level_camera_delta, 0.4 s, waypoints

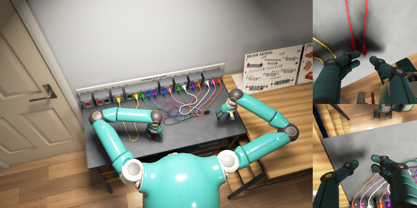R 430 1241 677, -1 100 -1, -99 -1 -11, 27, tips 0 -22 145, 12 22 147, -12 22 147. L 10 1327 590, -4 100 -2, 92 3 -39, 20, tips 0 19 145, 12 -18 147, -12 -18 147. Base. Camera 1384, 2 85 53, 100 -2 0

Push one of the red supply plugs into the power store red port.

R500500500500500500501t500500500i500500500m500501500 L506534506501500499501t500500500i500500500m500500500 B500500500
